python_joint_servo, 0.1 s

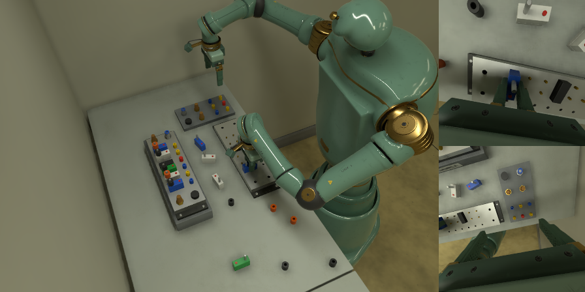R joints 106 67 -85 106 139 -124 76, 463 -361 1032, 0 0 -100, 11 -99 0, 110. L joints 64 5 -68 93 104 -135 -48, 434 -24 852, 0 0 -100, 10 -99 0, 19. Torso joints 290. Camera 722 759 1920, -15 -64 -75, -96 28 -5
right.servo_j([1.848, 1.170, -1.487, 1.845, 2.423, -2.166, 1.326])
right.gripper.move(0.110)
left.servo_j([1.111, 0.088, -1.188, 1.616, 1.819, -2.361, -0.846])
left.gripper.move(0.019)
torso.move(0.290)

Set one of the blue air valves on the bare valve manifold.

right.servo_j([1.849, 1.172, -1.487, 1.847, 2.423, -2.166, 1.328])
left.servo_j([1.118, 0.091, -1.192, 1.623, 1.832, -2.363, -0.837])
left.gripper.move(0.000)
